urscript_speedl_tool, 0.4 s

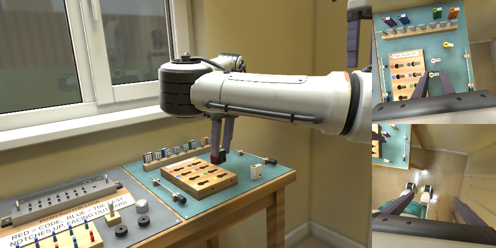R 509 29 741, 0 100 0, 84 0 55, 128. L 84 258 733, -12 98 17, 83 1 56, 33. Base. Camera 1174, -2 22 98, 100 9 0

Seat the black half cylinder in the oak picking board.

speedl(in_tool([0.000, 0.000, 0.000, 0.00, 0.00, 0.00]), a=5) # right
rq_move(0) # right
speedl(in_tool([0.097, -0.137, -0.007, 0.05, -0.01, 0.05]), a=5) # left
rq_move(255) # left
set_base([0.000, 0.000, 0.000])
